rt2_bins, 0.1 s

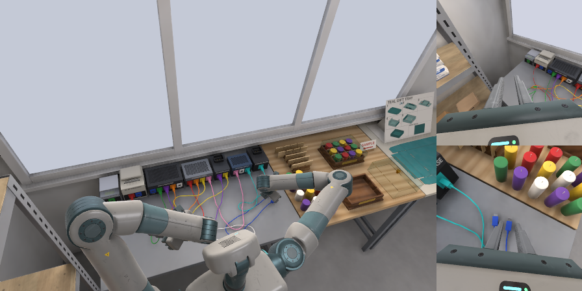R 447 -524 40, 7 -47 -88, -99 -17 1, 33. L 366 154 403, 64 51 -57, 62 -79 0, 30. Base. Camera -183 212 1348, 61 -35 -71, -47 -88 3

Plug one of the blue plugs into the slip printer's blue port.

0 128 128 124 128 128 128 190 128 128 128 128 128 128 196 128 128 128
